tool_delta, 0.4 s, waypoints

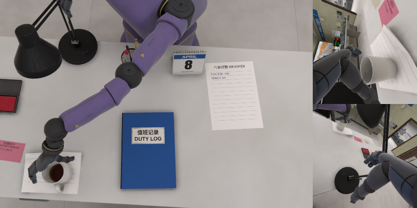R -269 830 608, 0 100 0, -75 0 -67, 83, tips 17 -11 104, 26 92 107, 7 92 107. L -354 990 43, 25 85 -46, 88 0 48, 83, tips 17 31 90, 26 -113 92, 7 -113 92. Camera 1090, 0 96 28, 100 0 0

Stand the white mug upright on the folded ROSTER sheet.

R500500500 L488517448500500500500t500501499i500500500m500500500
